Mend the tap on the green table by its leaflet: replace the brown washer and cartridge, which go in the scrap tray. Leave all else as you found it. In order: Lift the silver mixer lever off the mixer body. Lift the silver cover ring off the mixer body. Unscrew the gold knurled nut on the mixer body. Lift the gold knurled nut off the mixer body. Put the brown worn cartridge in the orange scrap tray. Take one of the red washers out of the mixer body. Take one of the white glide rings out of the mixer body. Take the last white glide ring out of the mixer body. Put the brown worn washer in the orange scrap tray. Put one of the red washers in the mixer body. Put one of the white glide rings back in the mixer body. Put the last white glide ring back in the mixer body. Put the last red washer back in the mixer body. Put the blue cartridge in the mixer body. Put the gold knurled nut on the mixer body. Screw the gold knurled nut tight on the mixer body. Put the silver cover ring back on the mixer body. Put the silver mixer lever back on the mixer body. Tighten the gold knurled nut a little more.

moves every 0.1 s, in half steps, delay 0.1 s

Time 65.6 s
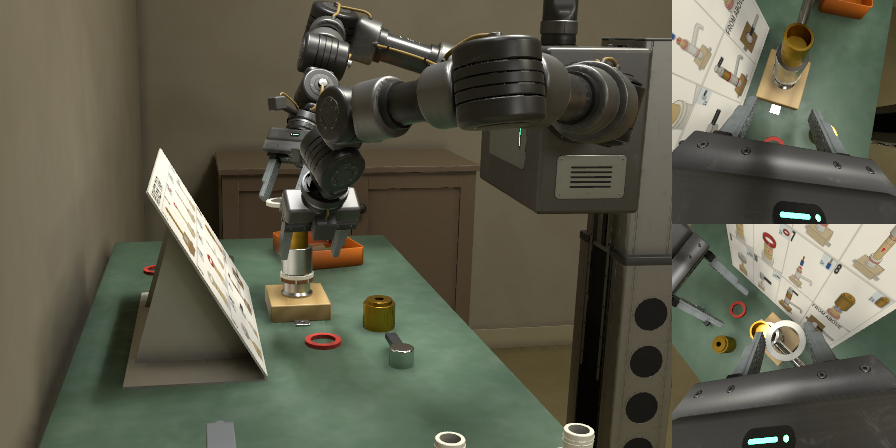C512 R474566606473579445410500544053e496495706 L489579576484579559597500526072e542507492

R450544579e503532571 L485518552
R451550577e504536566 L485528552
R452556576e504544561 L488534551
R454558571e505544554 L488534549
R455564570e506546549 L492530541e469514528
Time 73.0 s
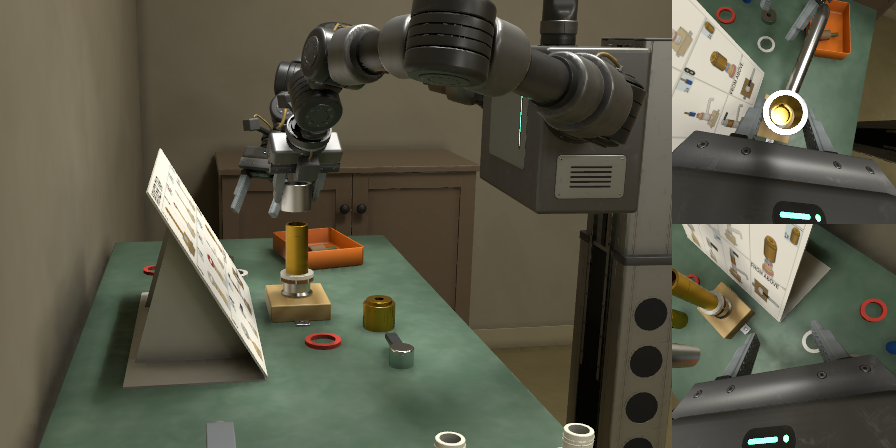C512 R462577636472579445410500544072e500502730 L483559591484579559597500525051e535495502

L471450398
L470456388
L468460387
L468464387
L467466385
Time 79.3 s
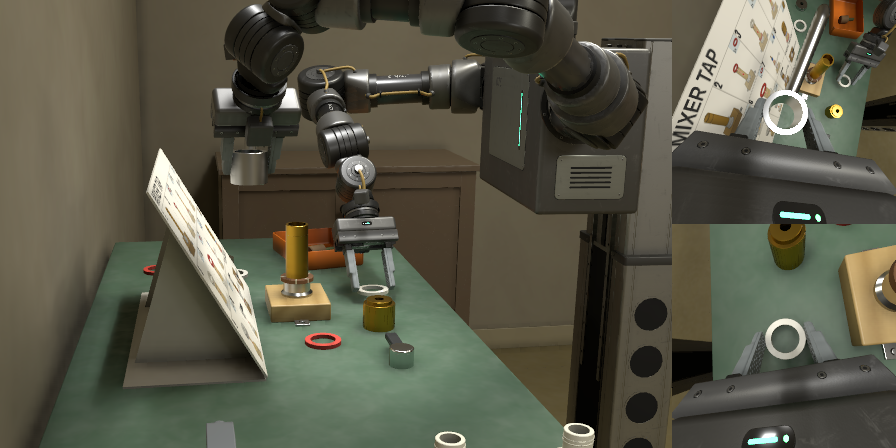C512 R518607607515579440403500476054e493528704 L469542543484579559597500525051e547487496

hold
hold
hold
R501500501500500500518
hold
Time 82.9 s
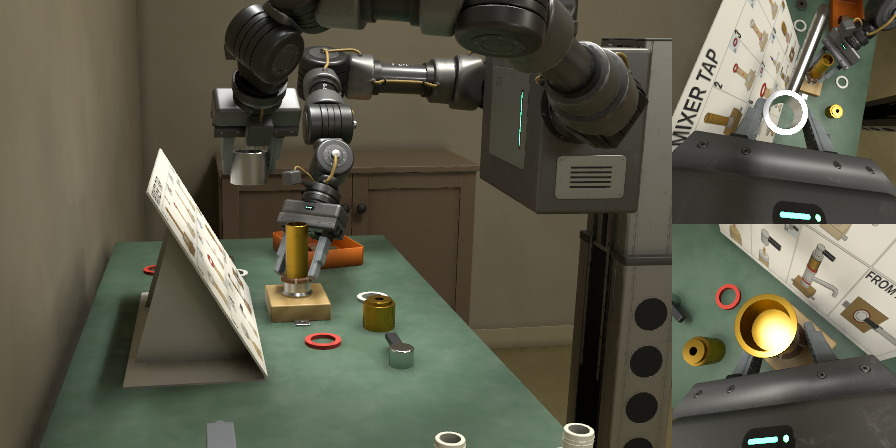C512 R484595592473579445410501544054e493515687 L469542543484579559597500525051e547486496

R500466500
R500436500
R500408500
R500392500
R500386500
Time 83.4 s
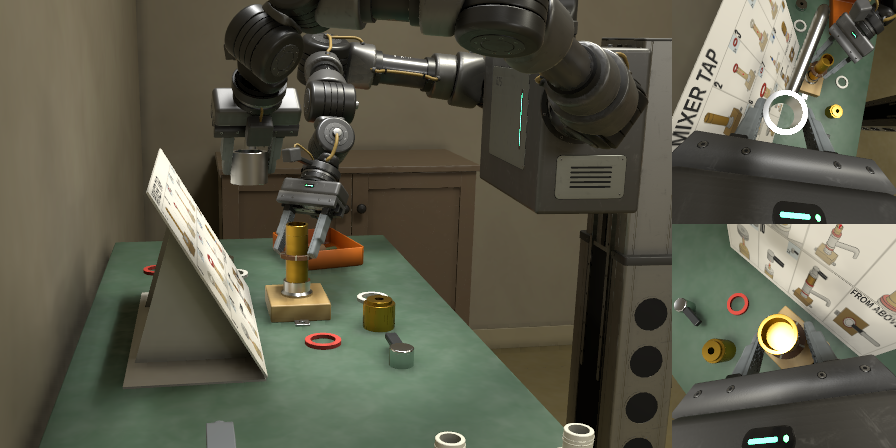C512 R484580592473579445410501544054e494504688 L469542543484579559597500525051e547486496

R500402500
R503424500500498500500e514442505
R504454522500492500500e510462528
R504482561500488500500
R504506596500482500500
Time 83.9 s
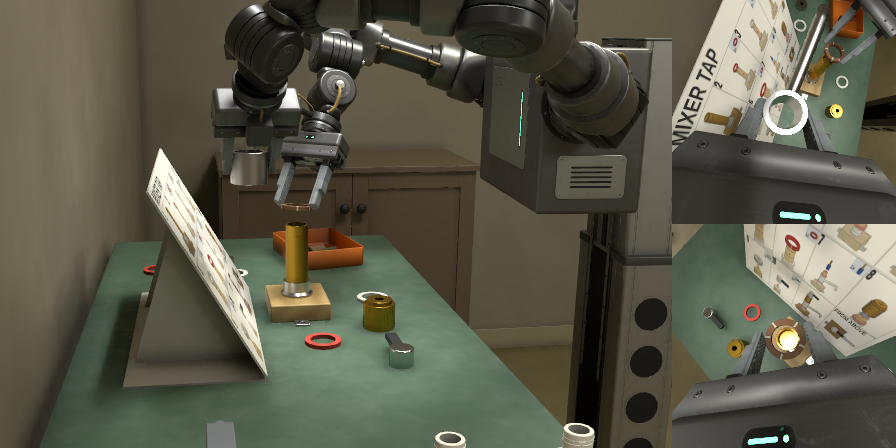C512 R484564595475579444409500541054e497492694 L470542542484579560597500525051e547487496

R505520613500478500500
R506530614500476500500
R506534612500474500500
R509536609500472500500
R509536609500472500500e531532615
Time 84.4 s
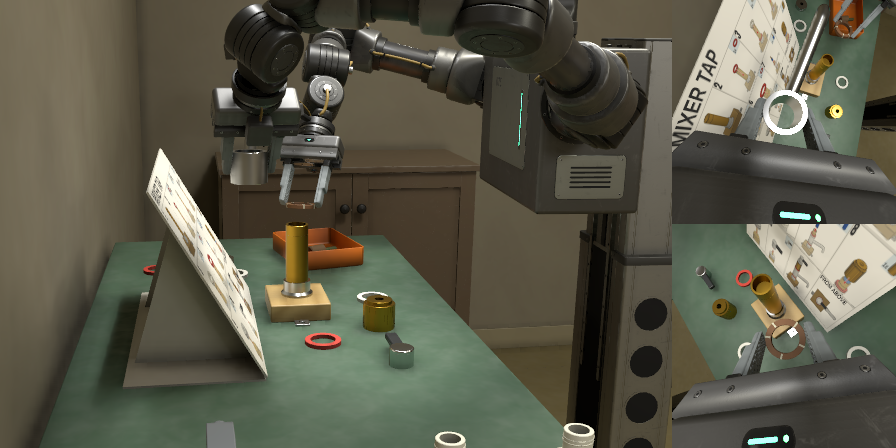C512 R485570622486579440403500522054e499500724 L469542542484579559597500525051e547486496

R508538610500472500500
R508538610500470500500
R508538610500470500500
R508540610501470499500
R508540610501470499500
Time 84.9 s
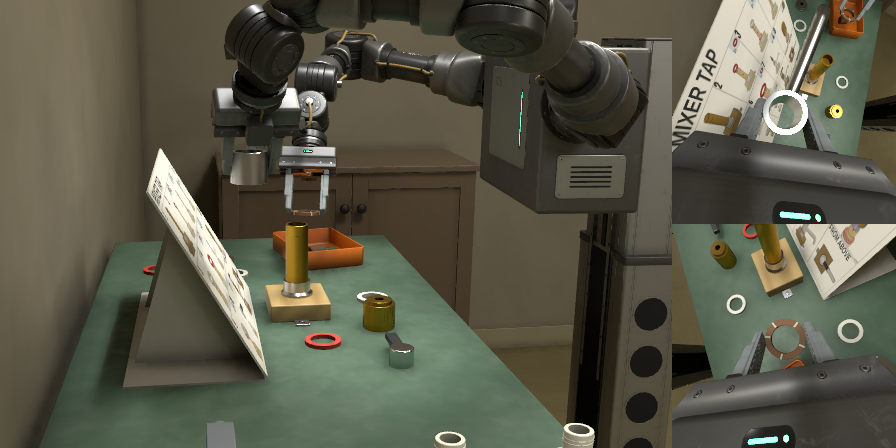C512 R487579647500579438400500499054e508508747 L469542543484579559597500525051e547486496

R508540610501472499500e544512565
R508538610500472500500
R508538610500474500500
R508538607500476500500
R506538603500478500500
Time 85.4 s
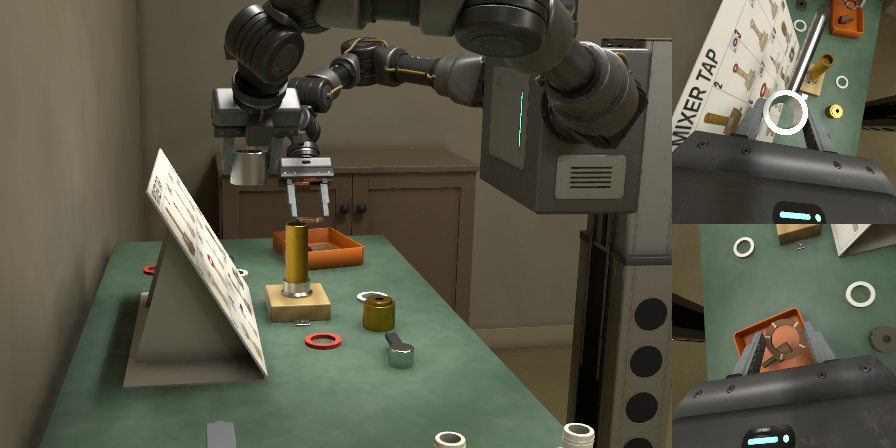C512 R488588673514578440403500477054e518511760 L469542543484579559597500525051e547486496

R504532588501482501500
R504524566501486501500
R505514539
R502506518
hold
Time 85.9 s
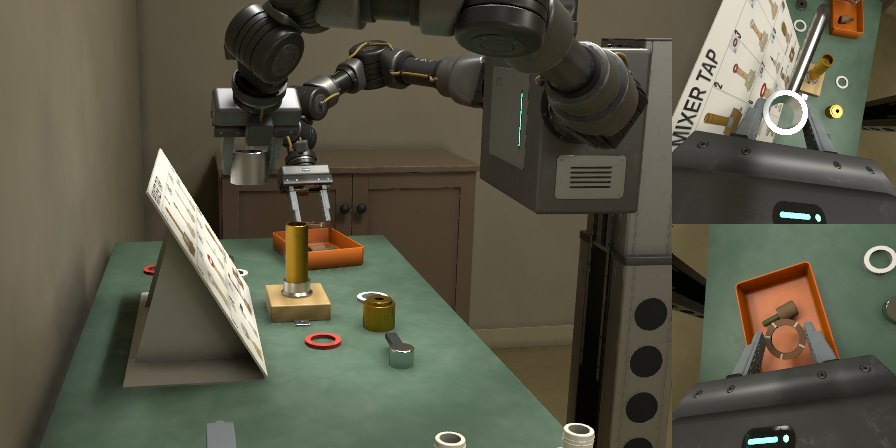C512 R489594687519579442405500468054e522512765 L469542543484579559597500525051e547486496

hold
hold
R497520500
R497540500500498500500
R499560501e484524485
R500564500e485528486
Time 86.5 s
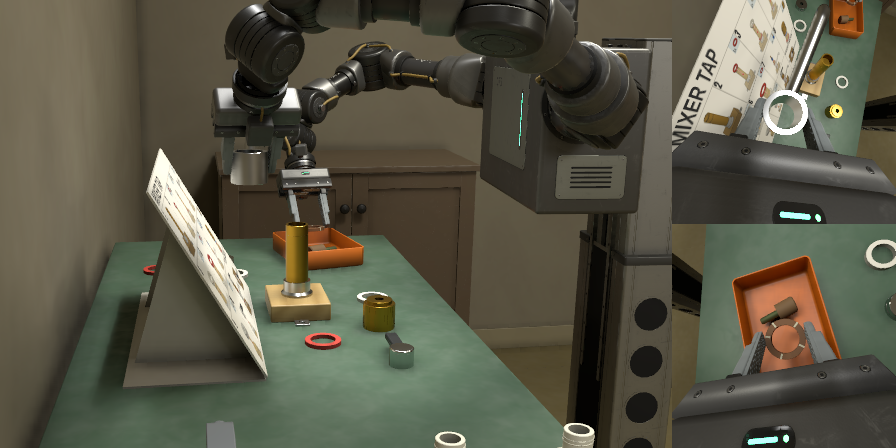C512 R489598687520579442406500467054e520515763 L470542543484579559597500525051e547487496

R500554500e488524489
R500536500
hold
R501506501
hold
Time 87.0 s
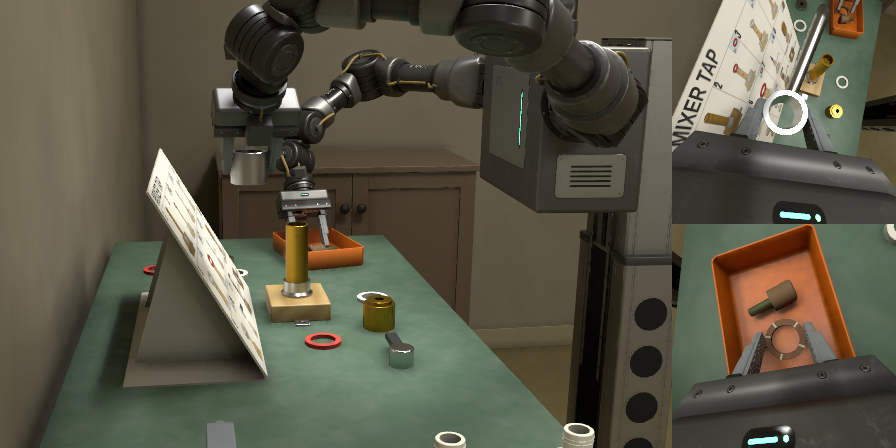C512 R488608687520579442406500467054e518519762 L469542543484579559597500525051e547486496

hold
R500500500500500500518
hold
hold
hold
hold
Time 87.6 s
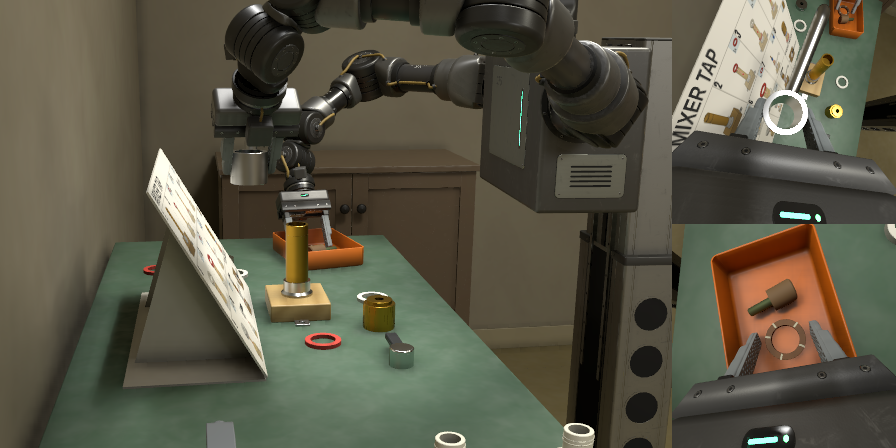C512 R488608687520579442405500467072e518519762 L469542543484579559597500525051e547486496

hold
R499490507
R495472520
R490456532500504500500
R487452535500510500500
R472446513500526500500
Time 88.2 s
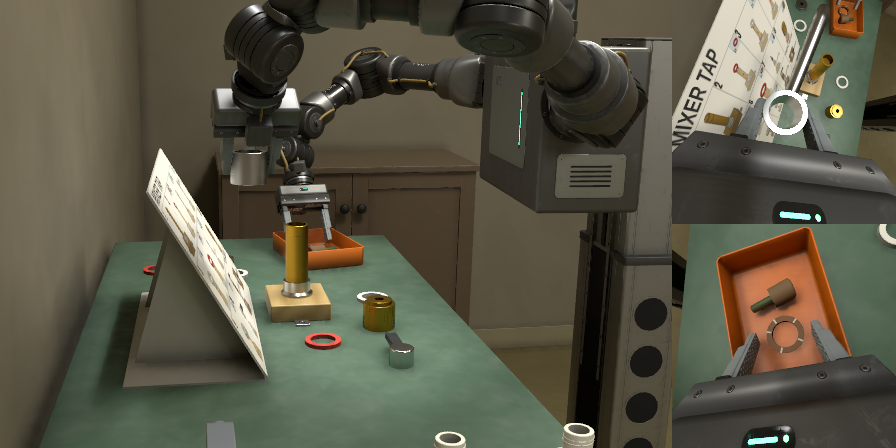C512 R487602691519579442405500469072e522515765 L469542543484579559597500525051e547486496

R446442473500546500500
R421444436500566500500
R406456419500578500500
R400474419499586499500e468504470
R393488424500594500500e454504455
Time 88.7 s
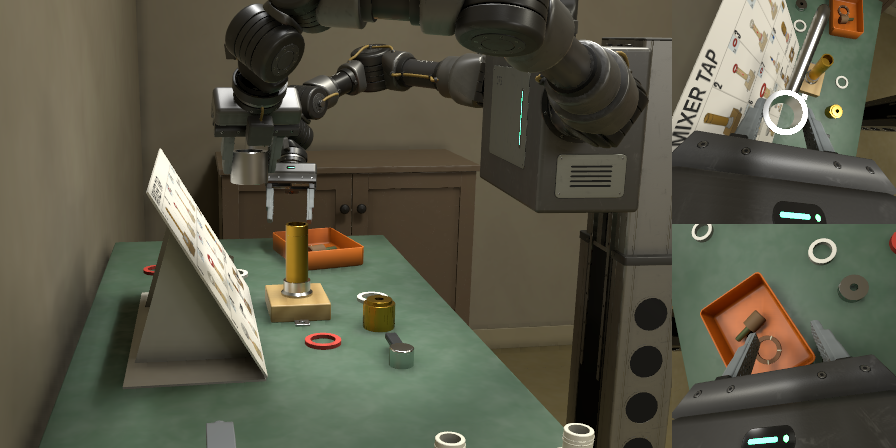C512 R472591681492579439401500513072e521515763 L469542542484579559597500525051e547486496

R391498430499598501500e441504435
R391508433499600501500
R391514438499600501500
R393520442501598501500
R394526447501596501500
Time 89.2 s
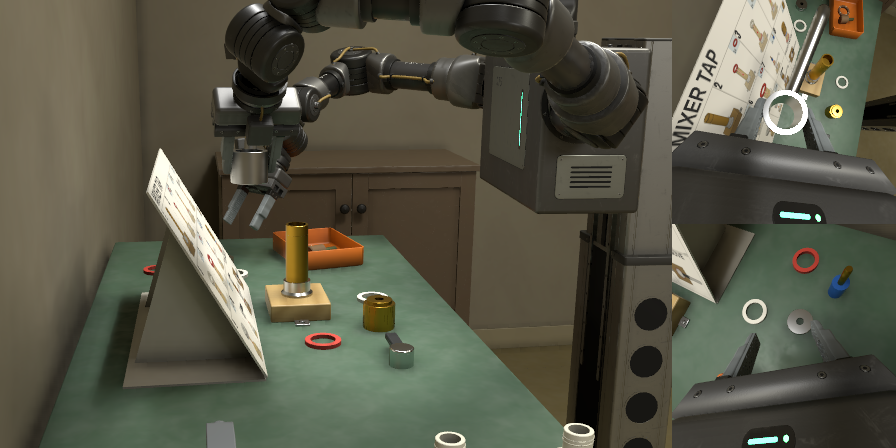C512 R447592666452579462438501579072e504516742 L469541543484579559597500525051e547486496

R396528448501592501500
R399532451501586501500
R403532455501578501500
R422530464501564501500
R444526473501546501500
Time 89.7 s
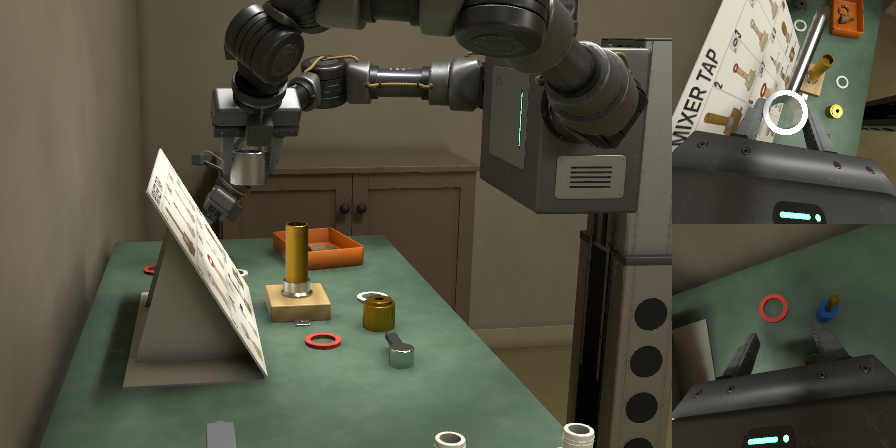C512 R422599653439579503507501600072e493523702 L469542542484579559597500525051e547486496

R467518483503528500500 L501498501
R484508494
hold
hold
hold
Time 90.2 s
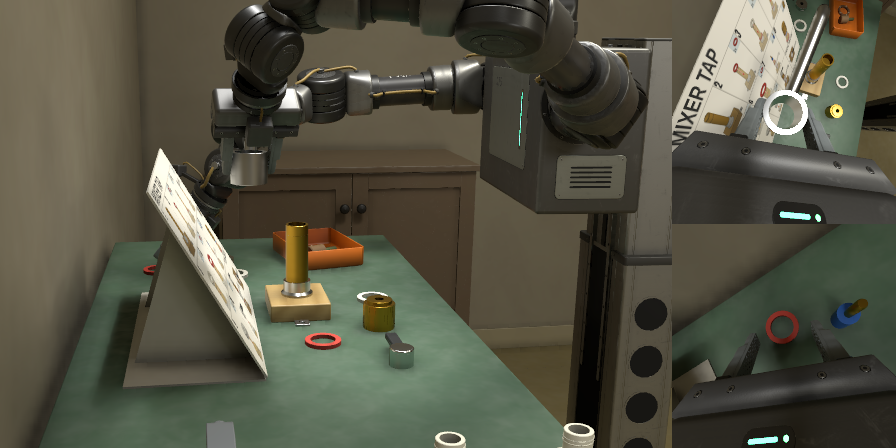C512 R417601651440579512519500598072e493526690 L469542542484579559597500525051e547486496

R484516499
R471532496
R467542497
R473534500499500501500
R483520504
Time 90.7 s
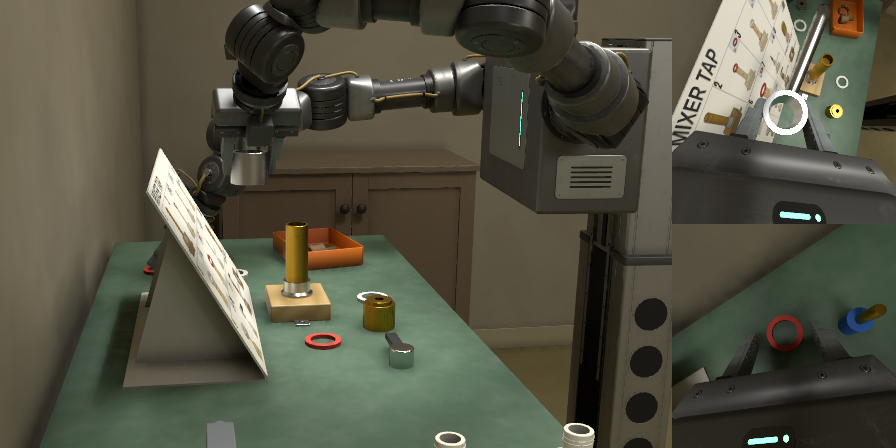C512 R413607651440579512519500598072e494531684 L469542542484579559597500525051e547486496

hold
hold
hold
hold
R500500500500500500460
R500500500500500500460
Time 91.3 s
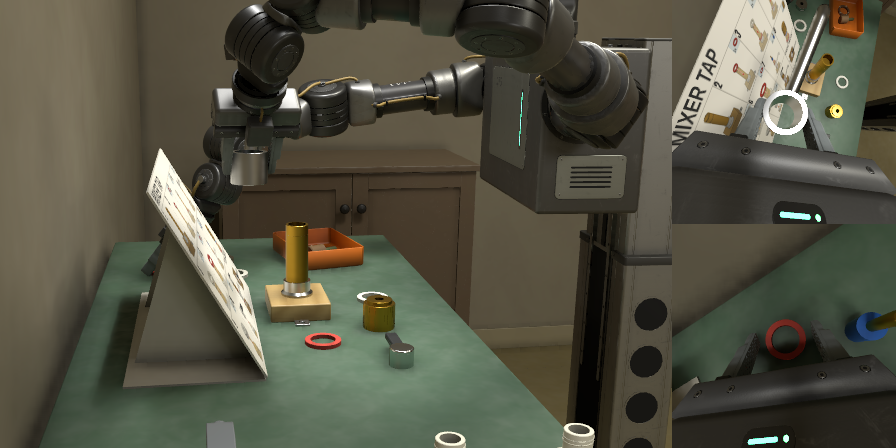C512 R411609651440579512519500598072e494532684 L469542542484579559597500525051e547486496

R501500501500500500460
R501500501500500500460
R501500501500500500490
R500500500500500500490
R500488500500500500490
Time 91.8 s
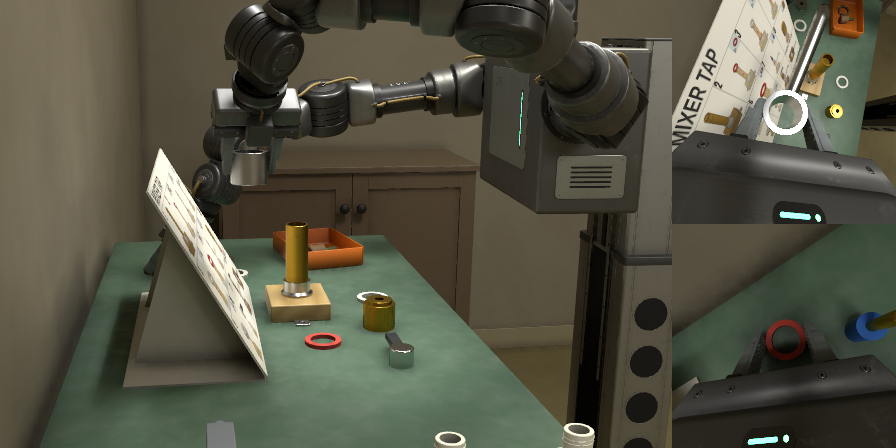C512 R411609651440579512519500598054e494532684 L469542542484579559597500525051e547486496

R500466500
R514442497500492500500
R539426493500482500500e490434564
R564420483500470500500
R584422474500464500500
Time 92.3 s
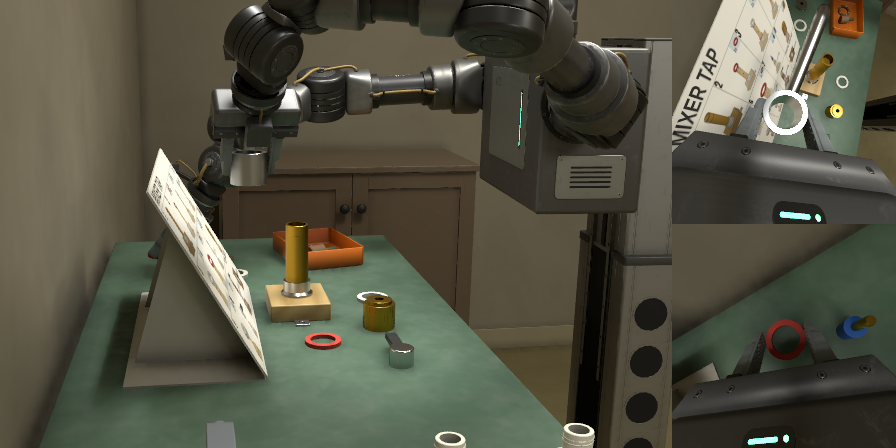C512 R417596649438578506509500600054e492521694 L469542542484579560597500525051e547486496

R590430463501460499500
R591436454501458499500
R587442447500456497500
R585446442499456499500
R582452440499456499500
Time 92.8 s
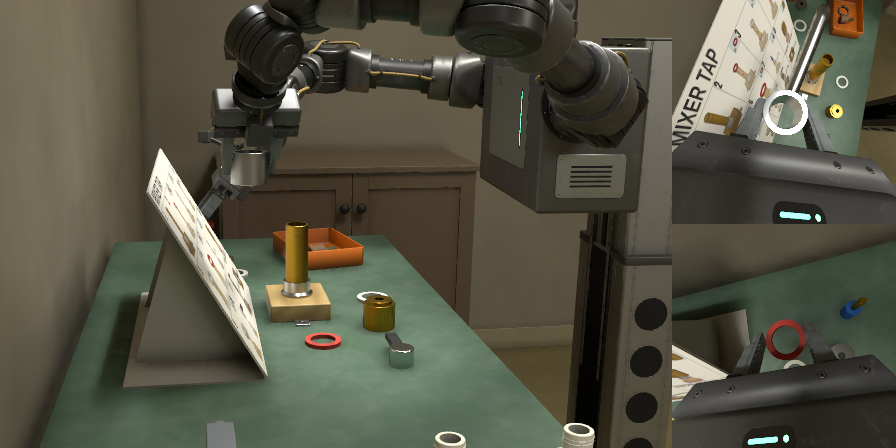C512 R439580638440578483473500596054e494510707 L469542542484579559597500525051e547486496

R581456436500456500500
R578458433501456499500
R576458429501456499500
R576460426500456500500e504472490
R575462425500456500500e504472484
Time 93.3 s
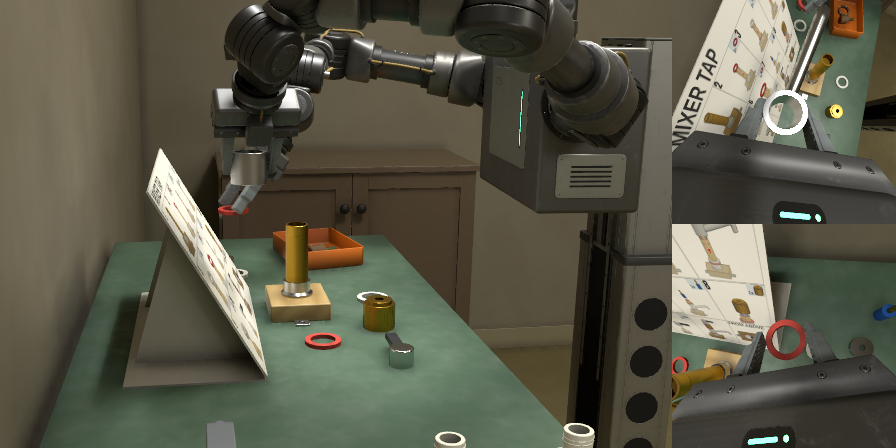C512 R455571624449579466444500583054e495503707 L469542542484579559597500525051e547486496

R576466423499456499500e503474479
R578466417499456499500e501480469
R580468410499456499500
R581472406500458500500
R577482407500462500500
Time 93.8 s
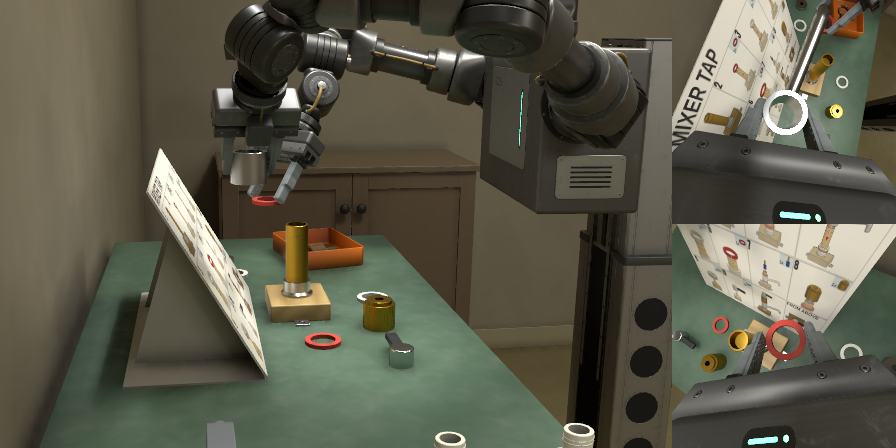C512 R475563602465579449417500556054e495499699 L469542543484579559597500525051e547486496

R569496416500468500500
R548512438500476500500
R525528466500486500500
R509530490
R501522501
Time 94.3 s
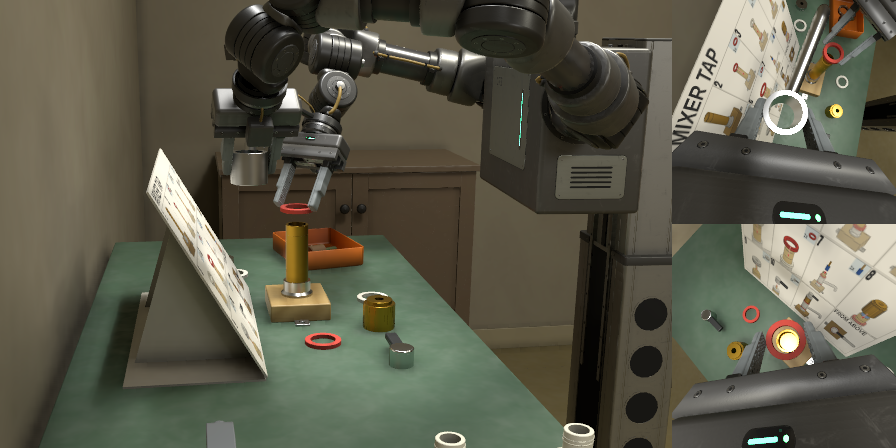C512 R484567591473579445410500544054e495501690 L469542542484579559597500525051e547486496

hold
hold
hold
R500510500
R499524501
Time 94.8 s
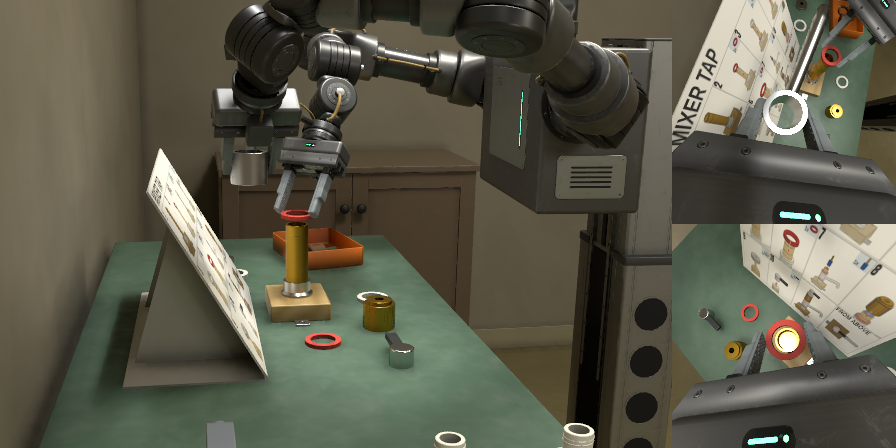C512 R484568592473579445410500544054e494502690 L469542542484579559597500525051e547486496

R500540500
R500552500
R500572500
R500590500
R501592501
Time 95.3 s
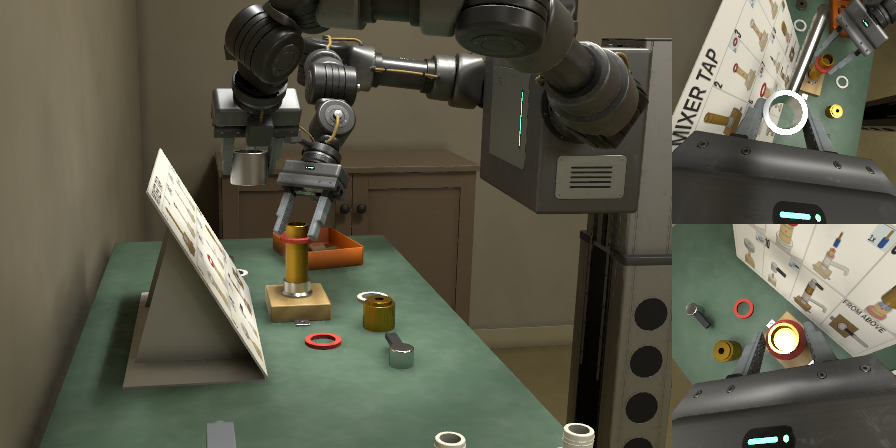C512 R484582591473579445410500544054e493513689 L470542542484579559597500525051e547486496

R501580501e499556499
R500558503
R501536501
R500516500
hold
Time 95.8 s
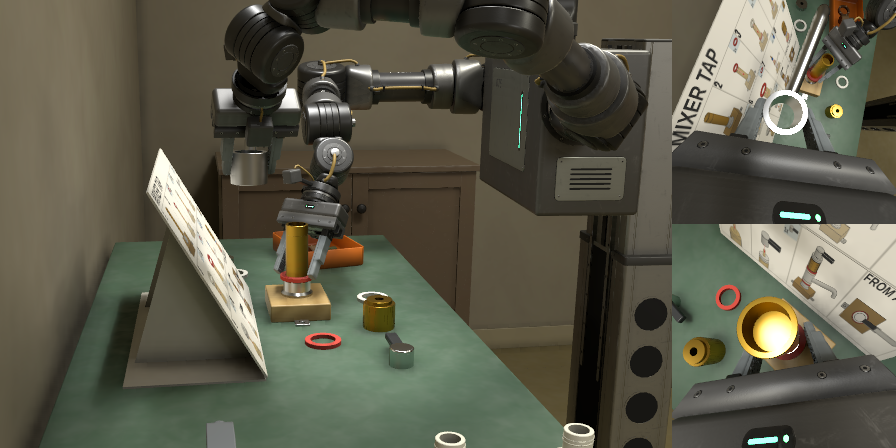C512 R484595591473579445410500544054e493522689 L469542542484579559597500525051e547487496

hold
hold
R501502501500498500518
hold
R501502501500500500500
hold
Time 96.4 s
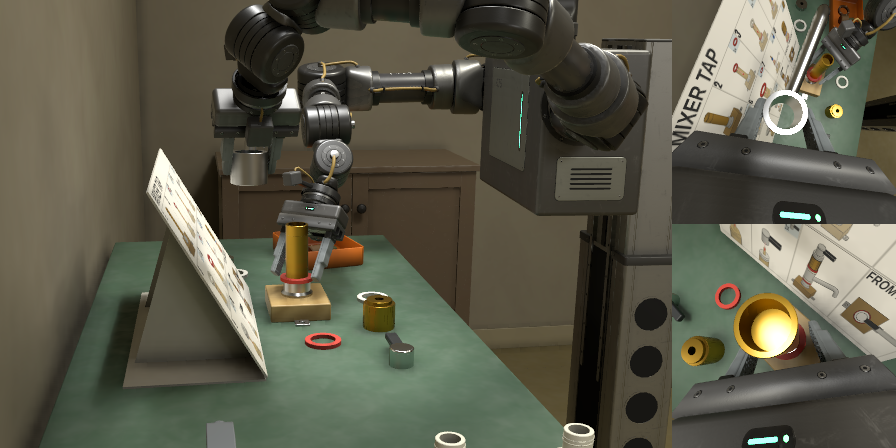C512 R484595592473579445410500544072e493523689 L469542542484579559597500525051e547487496

R502496504
R509484519
R517470537
R526458554
R531452561500498500500
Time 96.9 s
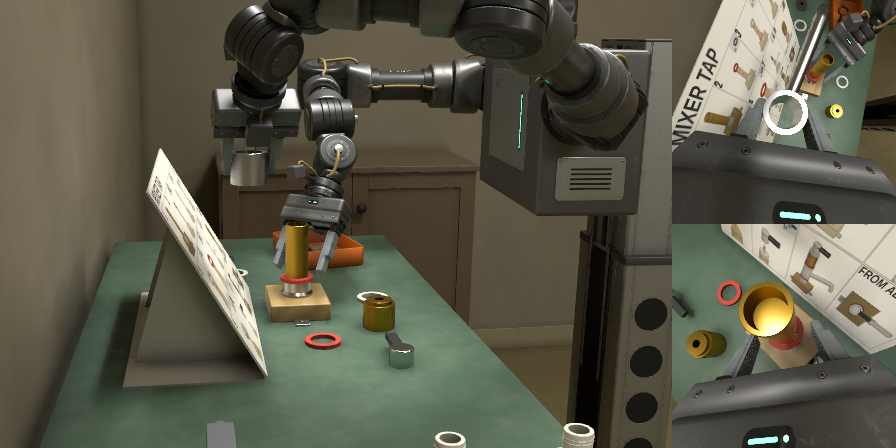C512 R486591597473579445410500544072e492519695 L469542542484579559597500525051e547487496

R531456552500488500500
R529470543500476500500
R545500533500466500500
R564528528500460500500
R572542522501458499500
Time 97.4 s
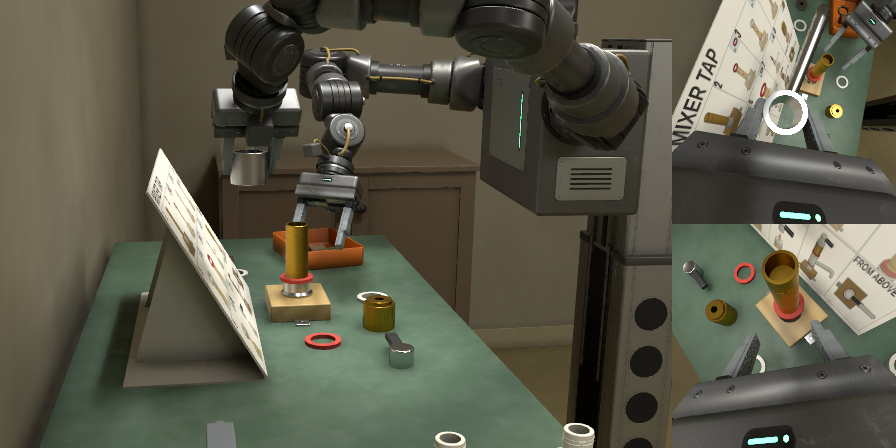C512 R498588608486579440403500523072e493518708 L469542542484579559597500525051e547487496

R563540517500456500500e503532530
R556536513500456500500
R556536513500458500500
R556538513500460497500
R553538513501462499500
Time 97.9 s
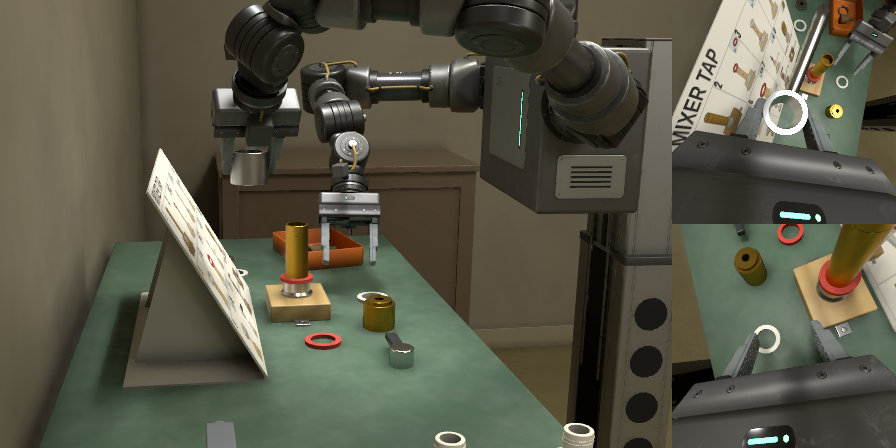C512 R510596611505579439400500492072e494525713 L469542542484579559597500525051e547486496

R544532511500468500500
R534524510500478500500
R522514506500488500500
hold
hold
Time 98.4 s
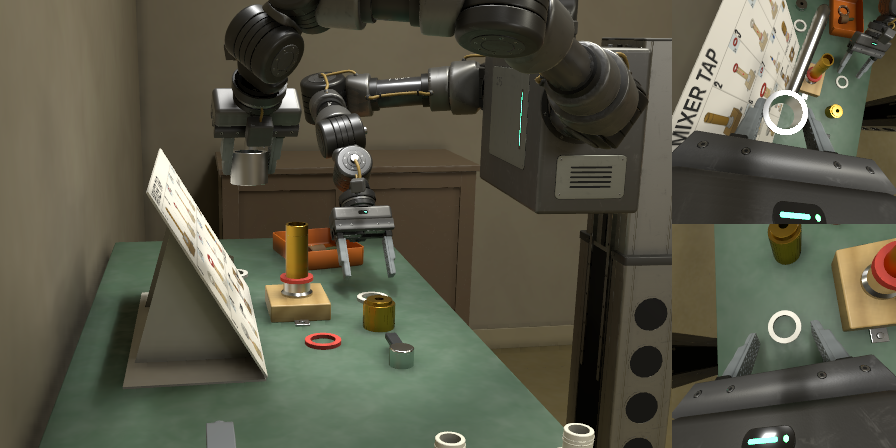C512 R517601613515579440403500476072e494529713 L469542542484579559597500525051e547486496

hold
R504518484
R507536471
R508544467
R505534474
R502518486
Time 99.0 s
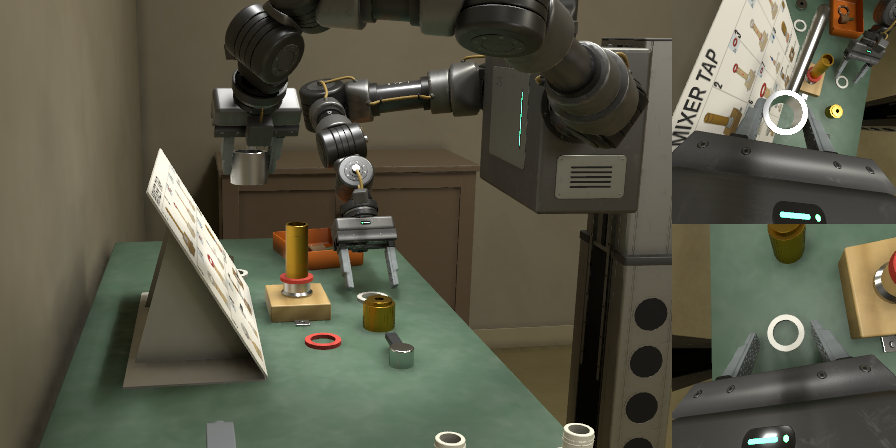C512 R518607608515579440403500476072e494535707 L469542542484579559597500525051e547486496

hold
hold
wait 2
R500500500500500500460
R500500500500500500460
R500500500500500500460
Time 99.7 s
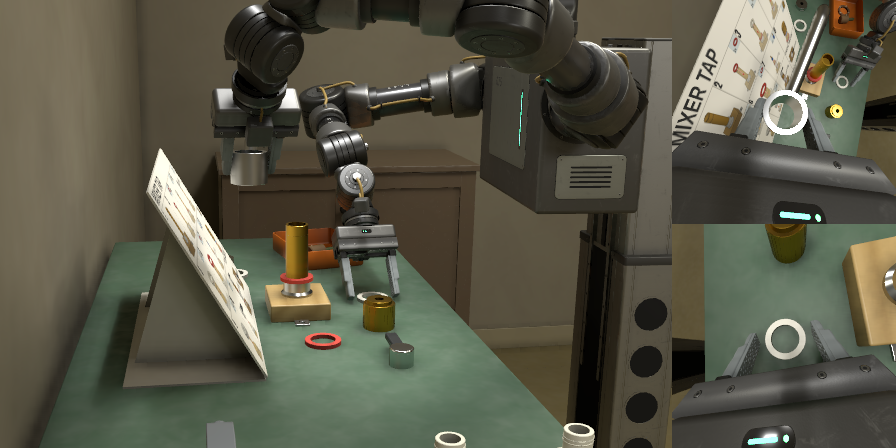C512 R518609607515579440403500476072e494536707 L469542542484579559597500525051e547486496

R501500499500500500460
R501498499500500500490
R501498501500500500490
R501486501500500500490
R501466501
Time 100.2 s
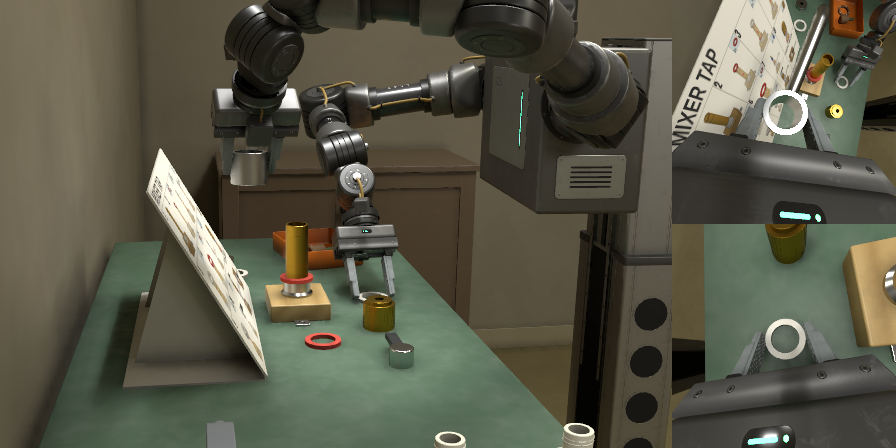C512 R518608607515579440403500476054e494535707 L469542542484579559597500525051e547486496

R499434499500506500500
R497408500500518500500e493426502
R484394491500528500500e494410492
R464390478500536500500e496404478
R446396467500538500500e500406470
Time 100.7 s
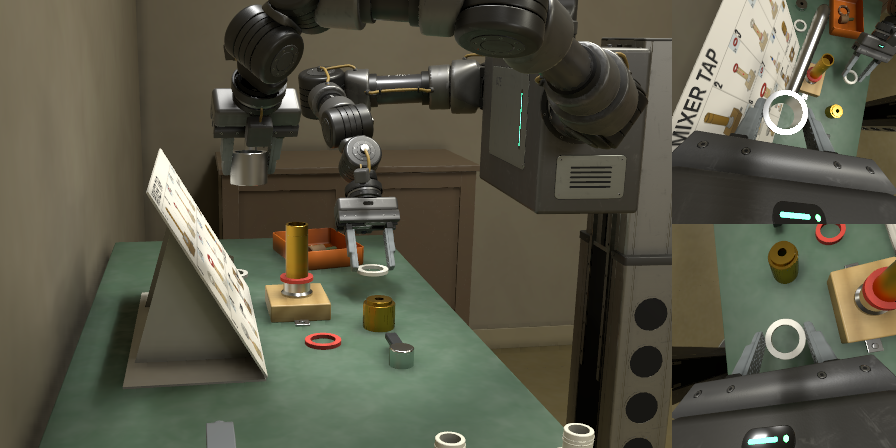C512 R515588605506579439400500491054e493519706 L470542543484579559597500525051e547486496

R439402466500540500500
R435410467500540500500
R431416469500542500490
R421424468500542500490
R412434466499540501490
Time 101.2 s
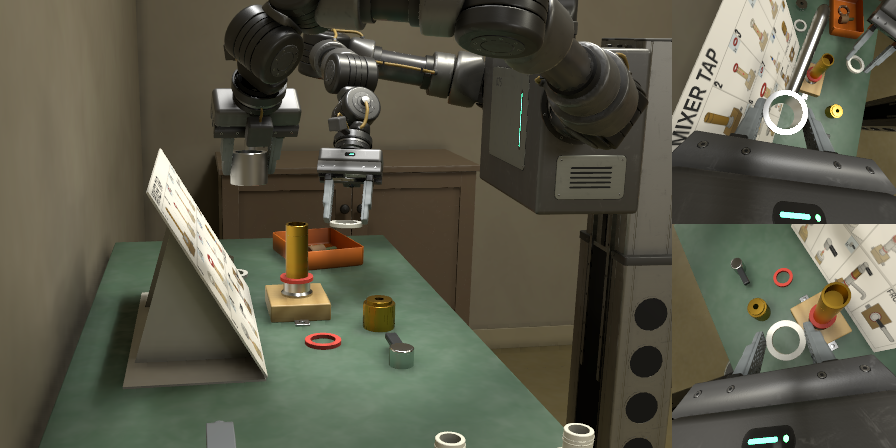C512 R500567598486579440403500524053e495500698 L469542543484579559597500525051e547487496

R411458467499534501500
R420486472499528501500
R444516481500520500500
R471534493500512500500
R490534499
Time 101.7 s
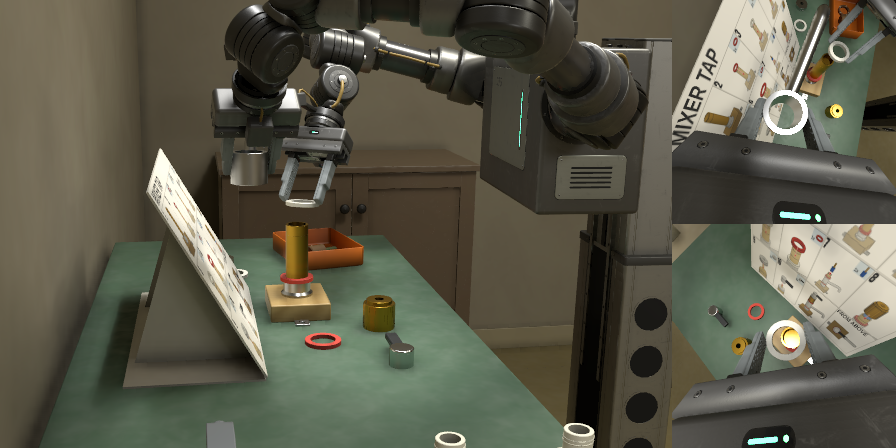C512 R484564592474579444410500543053e495499690 L469542542484579559597500525051e547487496

R499520501
hold
hold
hold
R500514500
R500532500e497516494
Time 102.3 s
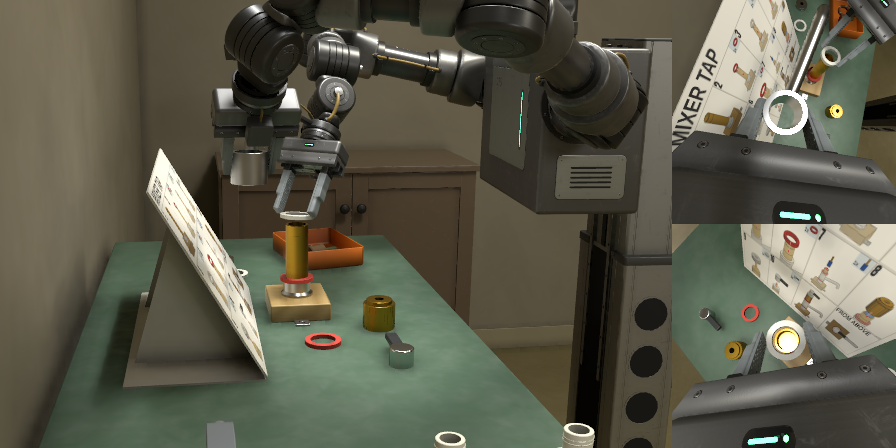C512 R484568592473579444410500544053e495501690 L469542542484579559597500525051e547487496

R500558500
R500576500
R501594501
R501600501
R501582501
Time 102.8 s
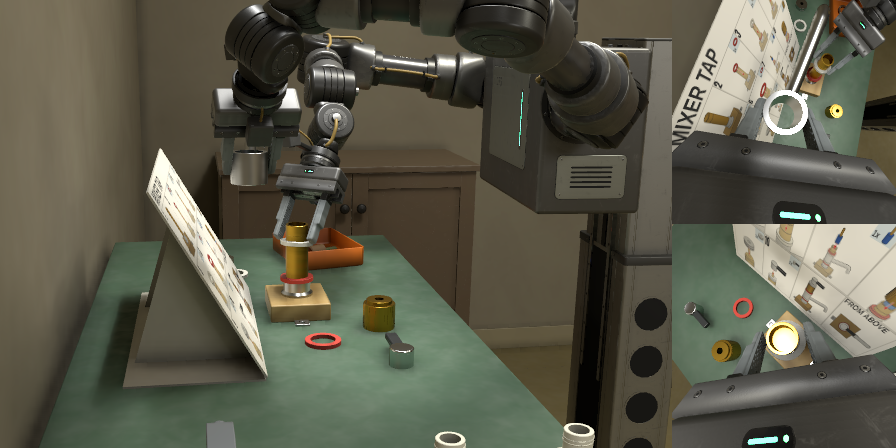C512 R483584591473579445410500544053e493514689 L469542542484579559597500525051e547486496

R501554501
R501524501
R501510501
hold
hold
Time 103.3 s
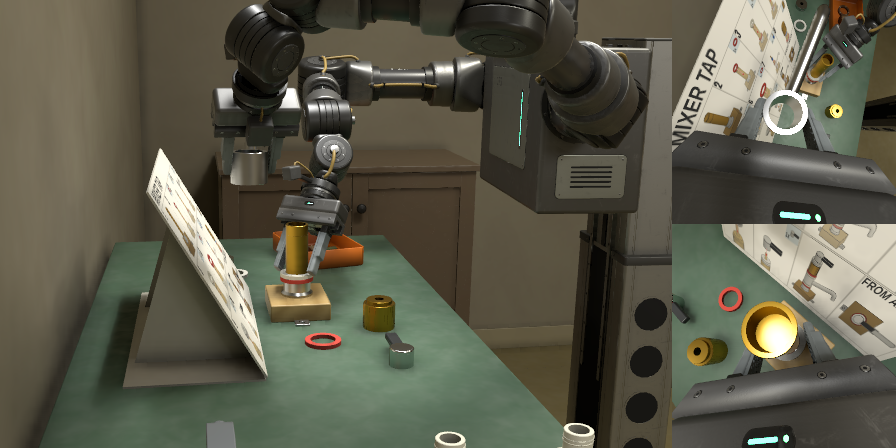C512 R484593591473578444410500544053e493520689 L470542543484579559597500525051e547486496

R501504501501500501519
hold
hold
hold
R502496504 L502498504
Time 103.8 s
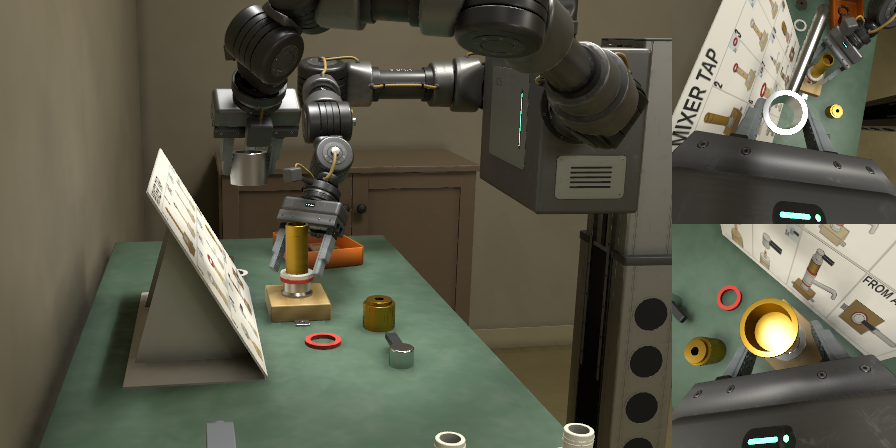C512 R484593591473579445410500544072e493520689 L469542542484579559597500525051e547487496

R509484519 L505502518
R519468539 L510508536
R528454555 L518514560503498500500
R530452565e502454557 L525516580
R509468576e504466569 L528518591503498500500
